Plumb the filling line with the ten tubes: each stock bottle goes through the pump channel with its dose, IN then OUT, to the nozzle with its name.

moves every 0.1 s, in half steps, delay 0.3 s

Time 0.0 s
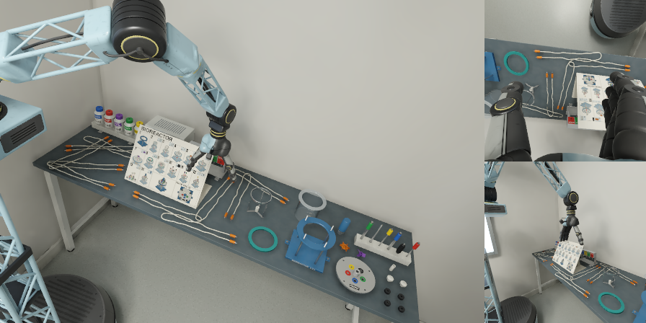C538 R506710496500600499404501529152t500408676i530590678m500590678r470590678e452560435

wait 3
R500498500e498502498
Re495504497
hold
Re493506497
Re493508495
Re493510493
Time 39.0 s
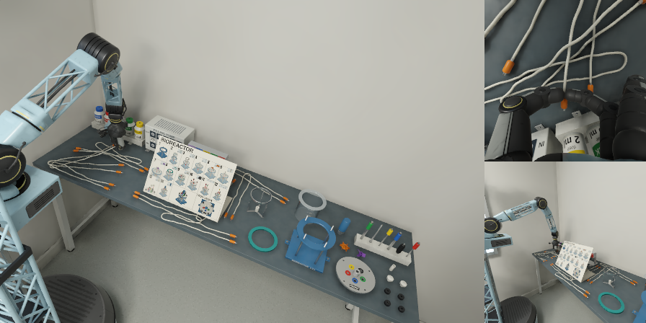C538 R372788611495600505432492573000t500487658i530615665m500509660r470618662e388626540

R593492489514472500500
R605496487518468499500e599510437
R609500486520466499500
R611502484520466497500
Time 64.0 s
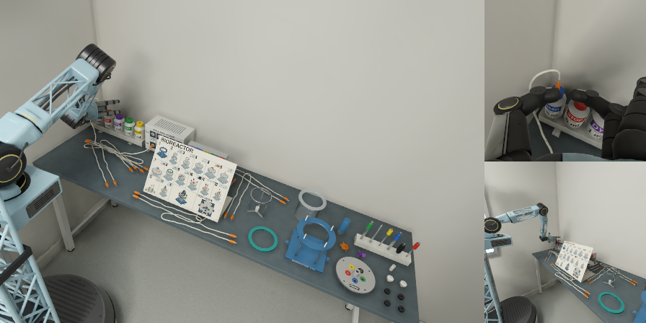C538 R334753655507529596599486497014t500480658i530625657m500518660r470623658e380638549

R505470483459500486500
R502472489468500491500
R499476496477500494500
R502482498481502493500
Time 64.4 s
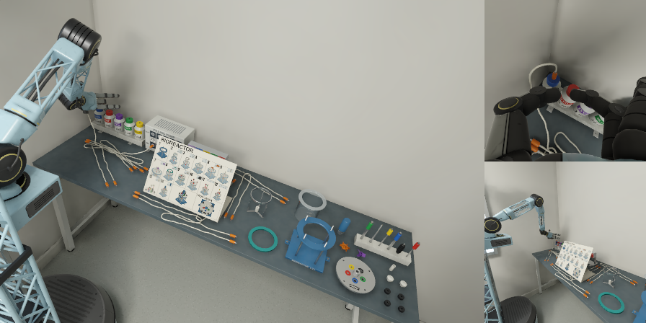C538 R335747651511552584597476502014t500480658i530625657m500518660r470624657e370614541

R502484498483502493500
R501482496483500495500
R502482498483500495500
R502482498485502492500
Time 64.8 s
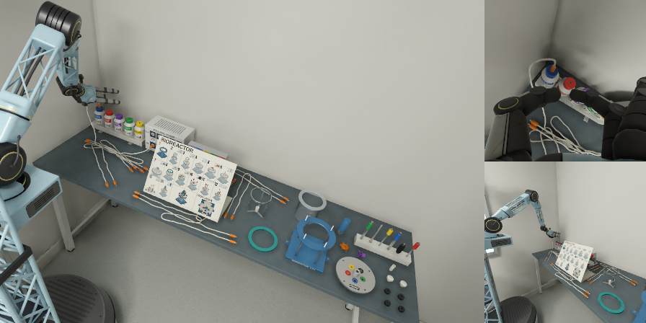C538 R336742648515569571595470508014t500480658i530625657m500518660r470624657e357603536

R500484498485500492500e445484489
R502482498485500494500e464488490
R502480498483500495500e487492494
R502482498483500493500e510498498
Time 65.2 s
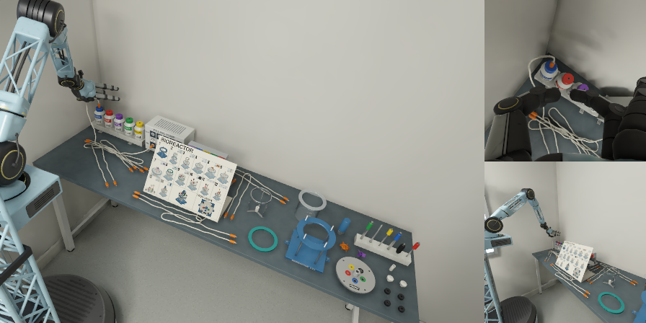C538 R337738647519576562594467512014t500480658i530625657m500518660r470624657e345598533

R500484498483500493500e525504502
R501486496483500495500e529506503
R502482498483500495500e529508505
R502482498483500495500e525510506
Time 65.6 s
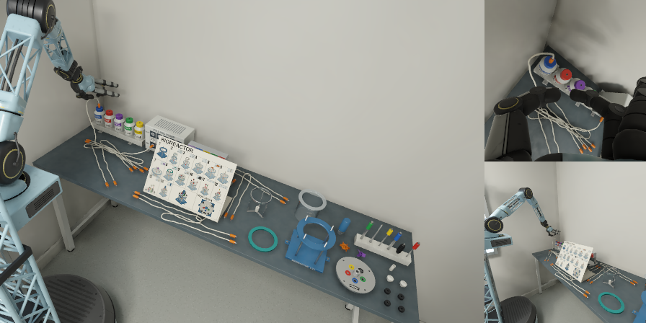C538 R337734647522582554592465516014t500480658i530625657m500518660r470624657e341596532

R499486496483494493500e521510507
R502494489483474484500e516504501
R503502483486454478500e513496496
R503514481494442475500e502488489
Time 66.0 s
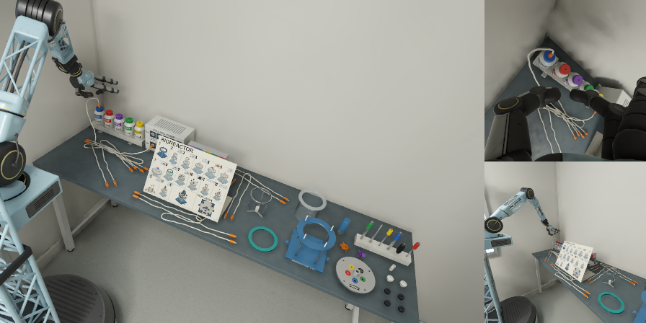C538 R337731646526587543591463520014t500480658i530625657m500518660r470624657e347597533

R503522479502438473500
R501526480504440473500
R503526479504444473500
R503524483504448473500
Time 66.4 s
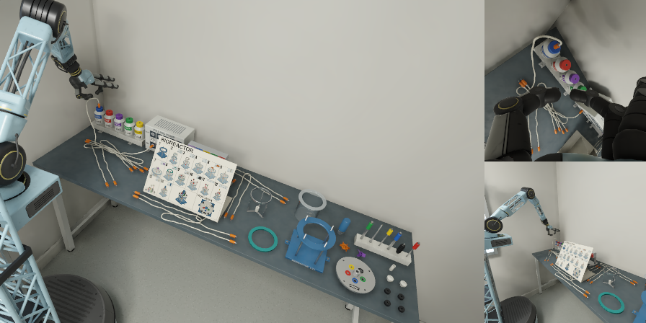C538 R338731643526587542574454548014t500480658i530625657m500518660r470624657e349596532

R503524483501450471500e469494497
R501524484501452469500
R501526484501450467500
R505526481498446466500
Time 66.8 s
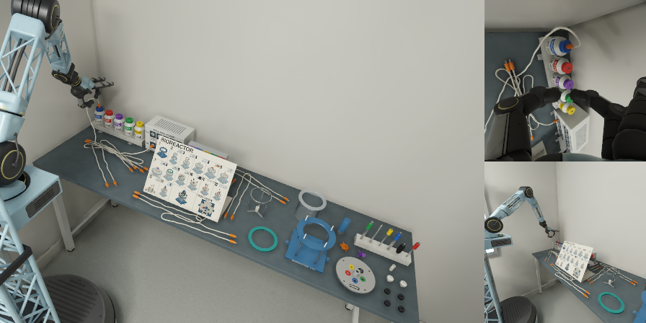C538 R338736640523581554542442570014t500480658i530625657m500518660r470624657e345594530

R507526481496446462500
R503526481494446461500
R499528484491446459500
R501528484489446459500
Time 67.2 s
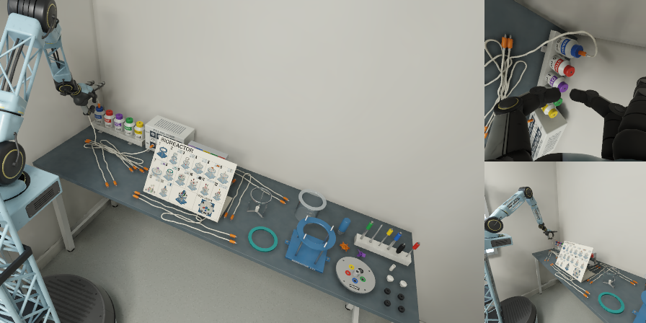C538 R338741637520576562499437578014t500480658i530625657m500518660r470624657e343594531

R503526483488446461500
R503526483486446462500
R503526483482446462500
R503526483480446465500
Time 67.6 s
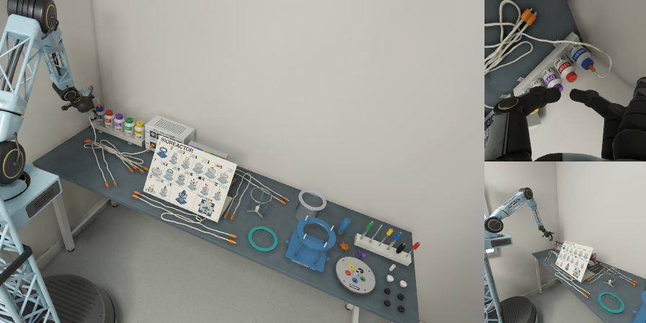C538 R338748632516574565445452568014t500480658i530625657m500518660r470624657e341596532

R503524483478446465500
R504524485476446467500
R502522488475446470500
R504522487473446472500
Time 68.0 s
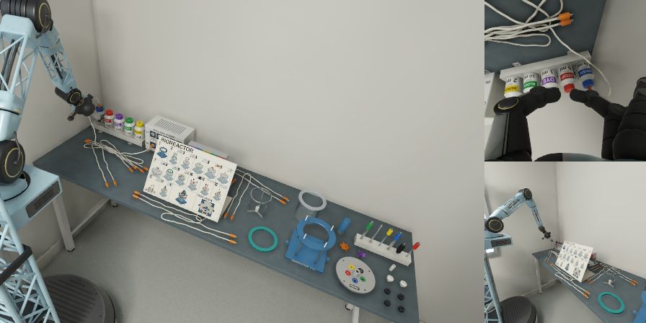C538 R339754629511579561412480542014t500480658i530625657m500518660r470624657e335597533

R504522485470444475500
R502522488470442479500
R502524488469442483500
R504524487467442485500
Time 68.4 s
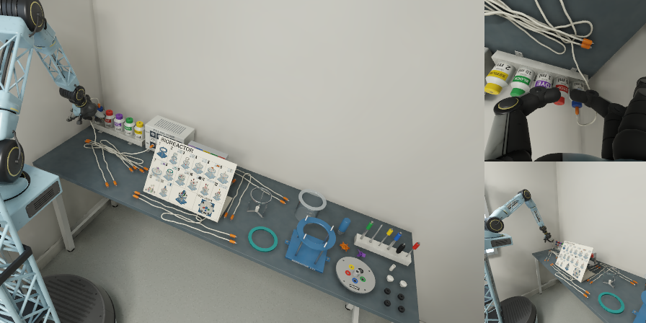C538 R339759625508587549400507504014t500480658i530625657m500518660r470624657e328599534

R502520489468442487500e536524521
R500522490468442491500e542530524
R500522490467442497500e553536526
R504524489469444499500
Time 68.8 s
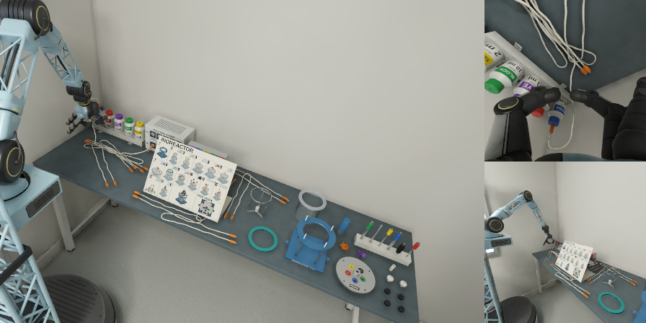C538 R340764622504595530411517458014t500480658i530625657m500518660r470624657e333603538

R503524491474450502500
R501528492478458504500
R501532496483470505500
R501530496488480504500
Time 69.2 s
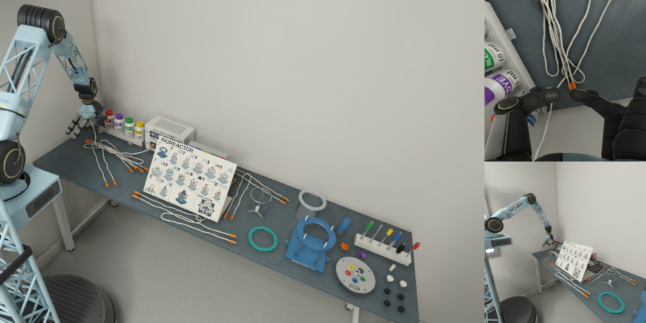C538 R340769620501599510434508425014t500480658i530625657m500518660r470624657e342610543

R500516498
R498504500498498500500
R500500500
hold
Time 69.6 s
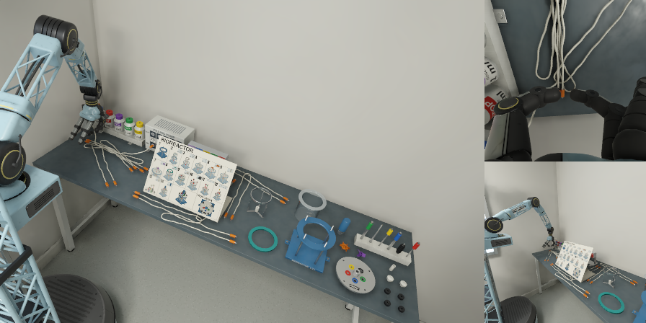C538 R341776618498600494460494409014t500480658i530625657m500518660r470624657e349619548

hold
hold
R500496500
hold
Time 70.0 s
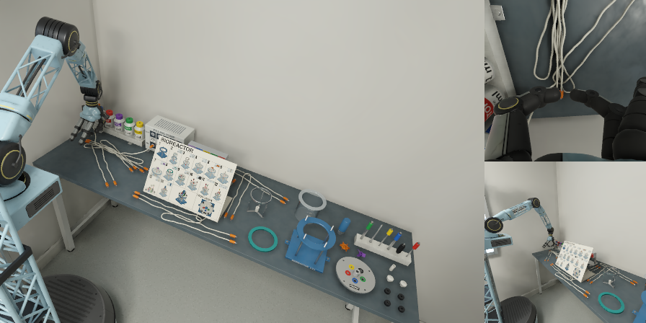C538 R340776618498600493461493408014t500480658i530625657m500518660r470624657e350620548

hold
hold
R499520504t500499500m500501500
R495542509t500496500m500504500
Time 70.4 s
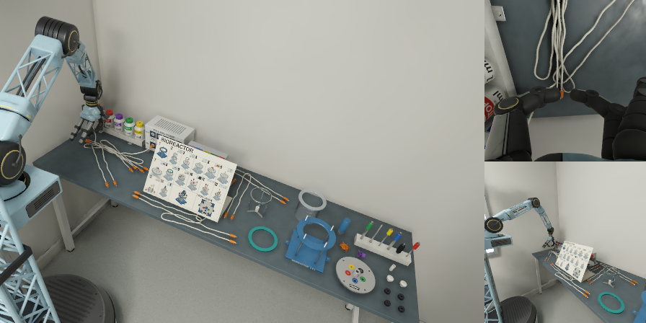C538 R340776618498600493460493408014t500480658i530625657m500518660r470624657e350619548

R494560511t500493500m500507500
R494564511502500502500e492550524
R495560507e491544520
R495552505e495540517
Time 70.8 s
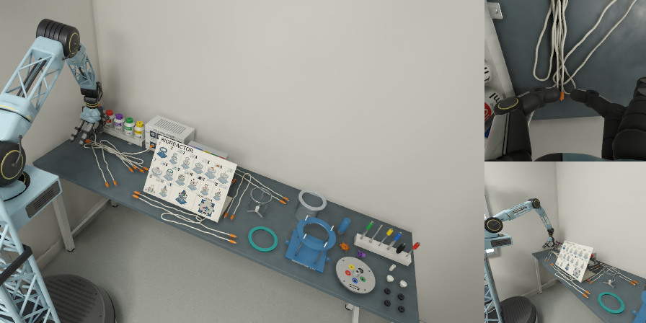C538 R340780619498600493460493408016t500479658i530625657m500519660r470624657e349623550

R498540502e498532512
R500530500e499522508
R500516498e501510504
R500504500e500504502
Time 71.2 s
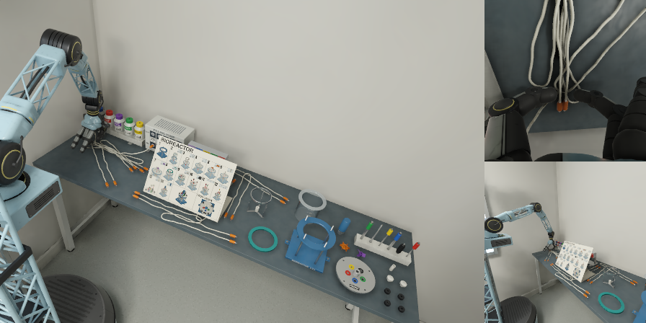C538 R339793621497600494460493408028t500474658i530625657m500525660r470624657e348633554

hold
Rt500504500m500498500
Rt500507500m500495500
hold
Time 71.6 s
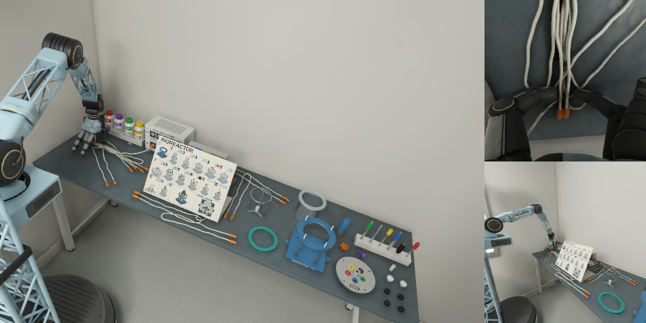C538 R339797621497600494461493408028t500473658i530625657m500525660r470624657e348636556

Rm500495500
Rt500503500m500495500
Rt500502500m500495500
Rt500503500m500495500
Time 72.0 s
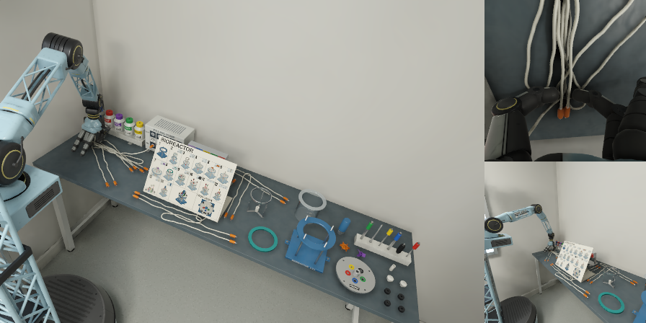C538 R339797621497600494461493408020t500478658i530625657m500521660r470624657e348636555

Rt500504500m500494500
Rm500495500
Rt500504499m500494499
Rt500505499m500494499
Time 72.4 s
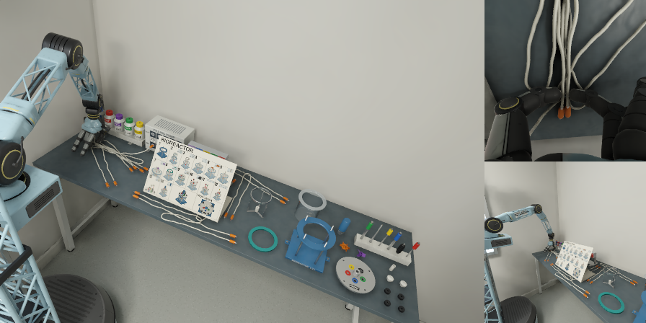C538 R339797621497600494461493408012t500481658i530625657m500516660r470624657e348636555

Rm500494499
Rt500501499m500498499
Rt500504497i500497502m500493496r500499501
Rt500507495i500493506m500489493r500495504
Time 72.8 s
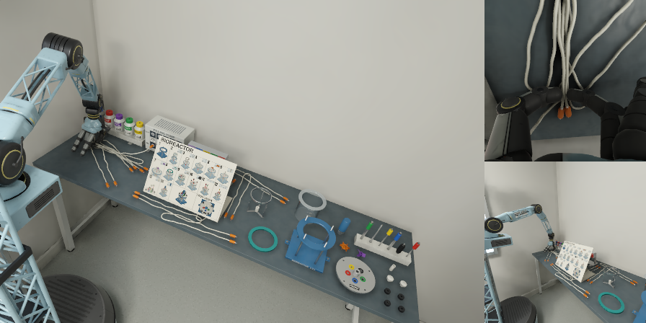C538 R339797621497600494461493408005t500483659i530625657m500512661r470624657e348636555

Rt500509495i500493506m500486492r500491508
Ri500492506
R500500500i500492506r500492506
R500502500i500492506r500492506
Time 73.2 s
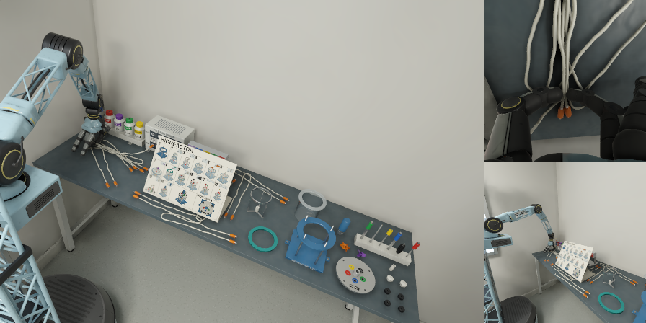C538 R339797621497600494460493408003t500484658i530622659m500511661r470623659e348636555

Ri500492505r500492506
Ri500492505r500492505
Ri500492505r500496502
Ri500492505
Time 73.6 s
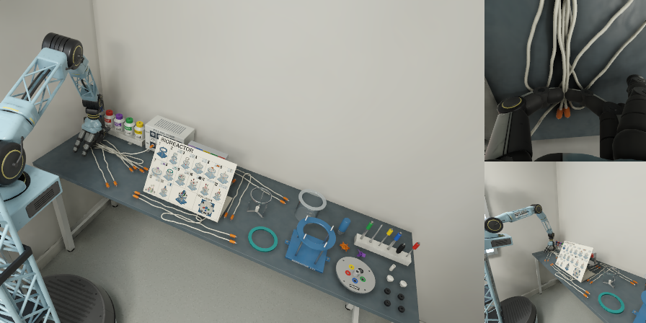C538 R339797621497600494460493408001t500485658i530613666m500509660r470613667e348636556

Ri500492504r500496502
Rr500494503
Rr500493504
Ri500496501r500495503
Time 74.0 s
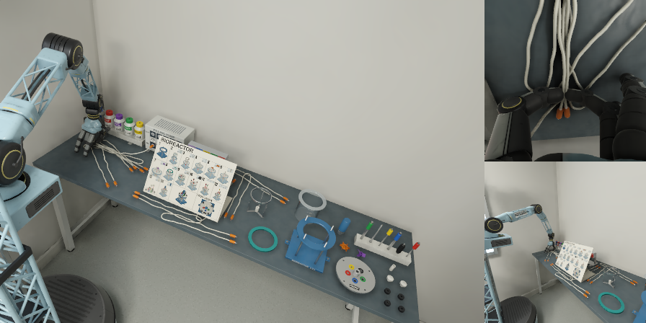C538 R339797621497600494460493408000t500485658i530603672m500509660r470606671e348636556

Rr500495502
Rr500497501
hold
Rr500498501
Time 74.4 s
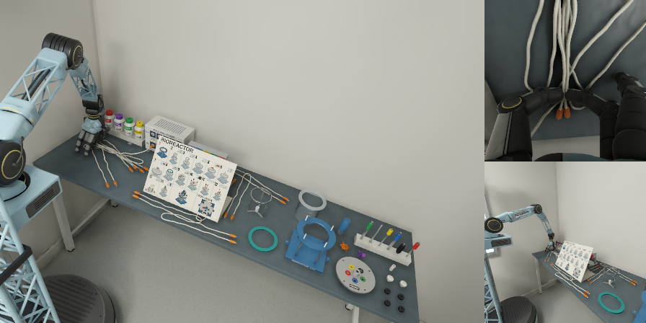C538 R339797621497600494460493408000t500485658i530597675m500509660r470600674e348636556

R500502500
hold
R500502500
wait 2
R500492498t500509494i500502500m500485491r500501499
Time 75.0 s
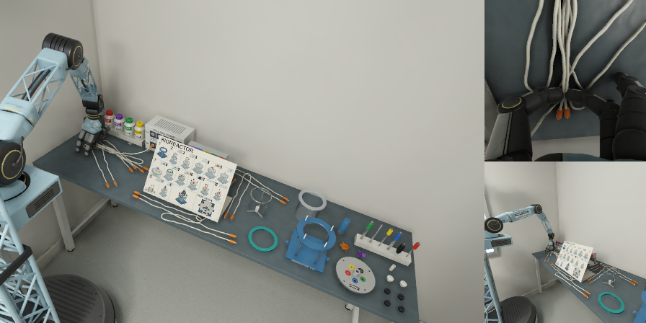C538 R339797621497600494460493408000t500485658i530595676m500509660r470596676e348637556

R500480498500500498500t500516490i500504499m500475483r500504498
R500474498t500521485i500503499m500468474r500503498
R500474500t500522485i500499500m500468474r500501500
R500484500i500498501r500498501
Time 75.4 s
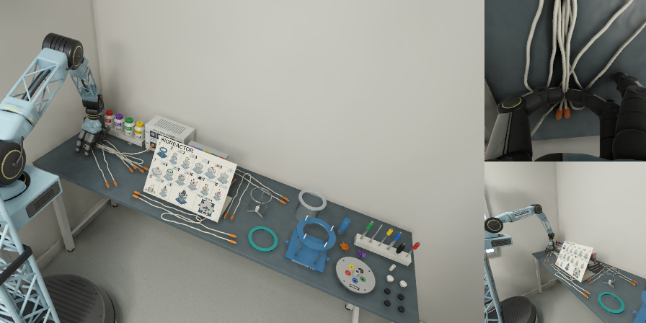C538 R339797620497600494460493408000t500486658i530595676m500509660r470595676e348636555

Ri500498501m500469475r500497501
Ri500498501r500497501
hold
R500498498500498500500
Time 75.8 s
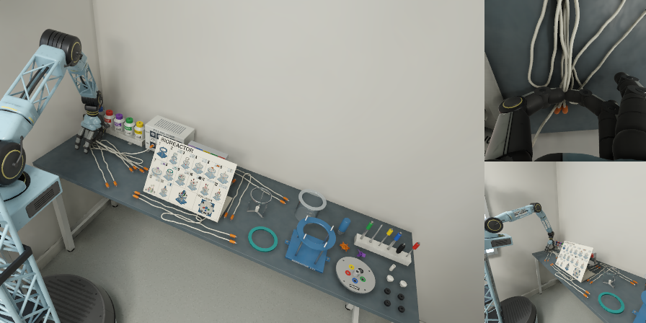C538 R339792620498600494460493408000t500487657i530597675m500507659r470598675e348632554

R496494488500494500500
R490490477500492500500
R482490462500488500500
R476494451500484500500
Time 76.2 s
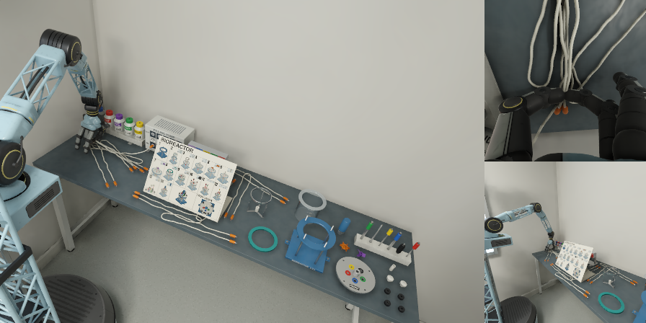C538 R339792620498600493461493408000t500488657i530595676m500507659r470595676e348632554

R471500444500482500500
R468502438500480500500
R470514442498482500500
R474524454498486500500e500502502
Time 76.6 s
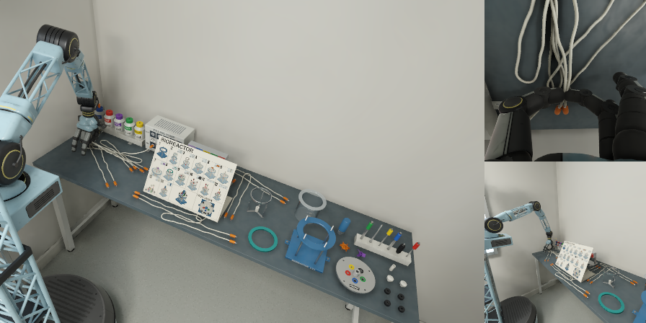C538 R336791614498600493467493406000t500488657i530595676m500507659r470595676e347627552

R483532468498490500500
R491532479500492500500
R494522489t500516489i500505498m500475481r500505498
Rt500503496i500516491m500493493r500518490
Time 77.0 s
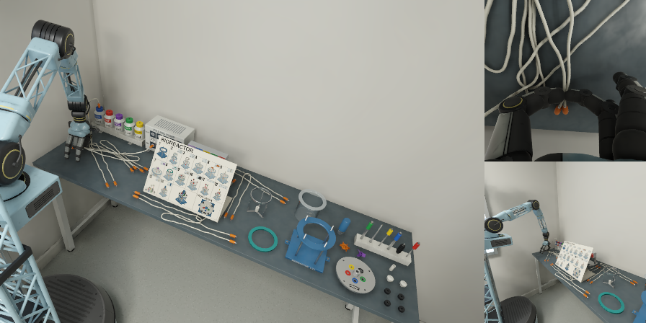C538 R329793601499600493481493402000t500488657i530595676m500507659r470595676e344624551

R500504498t500492500i500521488m500510500r500518490
Rt500490501m500514501r500522485
Rt500489502i500515489m500514502r500515489
Ri500511491r500511491
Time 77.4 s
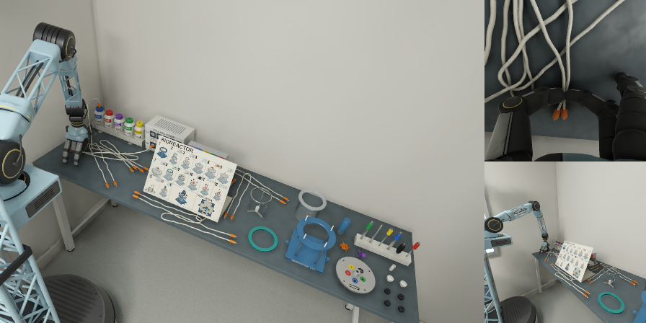C538 R327798599499600493485493401000t500487657i530597675m500507659r470597675e344627552

Rt500498501m500502501
Rm500499500
R500498500t500501500
R500496500t500501500
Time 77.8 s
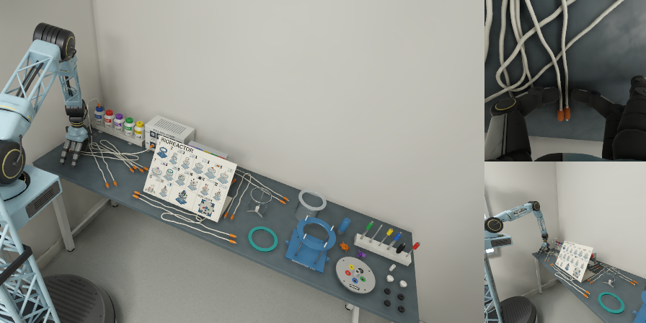C538 R327798598499600493485493401022t500477658i530621660m500522660r470622659e344627552

R500488500
R500480500
R500466500
R500454498t500501500m500499500
